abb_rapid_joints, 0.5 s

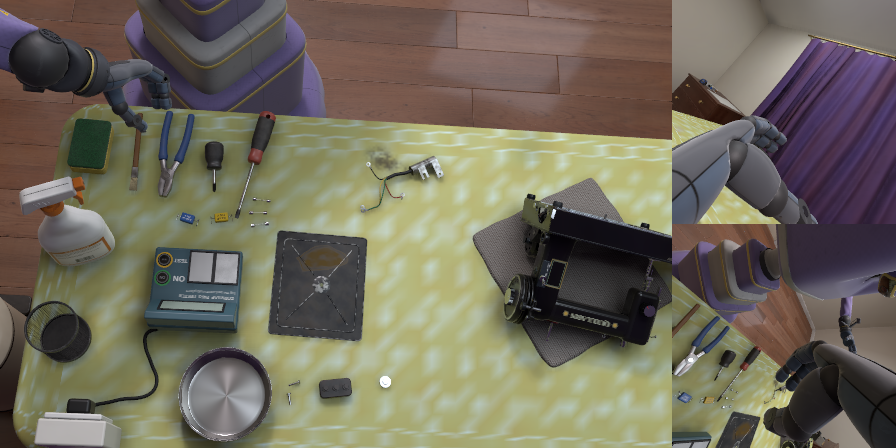R joints 9 99 -36 122 -54 31 57, 351 -368 276, 59 4 -80, -29 94 -17, 33, tips 17 16 105, 26 65 106, 7 65 106. L joints -2 49 -21 113 3 13 117, 439 206 327, 26 -96 -4, -94 -24 -23, 83, tips 17 11 104, 26 -92 107, 7 -92 107. Torso joints 441. Camera 884 -592 1302, -20 28 -94, 68 73 7
T_ROB_R: MoveAbsJ [9.2,99.2,-35.6,122.4,-54.3,31.2,56.7], vmax, fine, tool0;
T_ROB_R: g_MoveTo 33.1;
T_ROB_R: Set_thumb [16.7,16.0,105.2];
T_ROB_R: Set_index [26.3,64.7,106.3];
T_ROB_R: Set_middle [7.2,64.7,106.3];
T_ROB_L: MoveAbsJ [-2.0,49.0,-21.4,112.6,3.5,12.7,116.8], vmax, fine, tool0;
T_ROB_L: g_MoveTo 82.6;
T_ROB_L: Set_thumb [16.7,10.8,104.2];
T_ROB_L: Set_index [26.3,-91.8,106.6];
T_ROB_L: Set_middle [7.2,-91.8,106.6];
Set_torso [441.0];

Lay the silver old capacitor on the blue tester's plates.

T_ROB_R: MoveAbsJ [9.5,91.7,-41.2,121.5,-43.9,14.8,55.8], vmax, fine, tool0;
T_ROB_R: Set_thumb [16.9,15.7,105.3];
T_ROB_R: Set_index [26.3,64.9,106.1];
T_ROB_R: Set_middle [7.2,64.9,106.1];
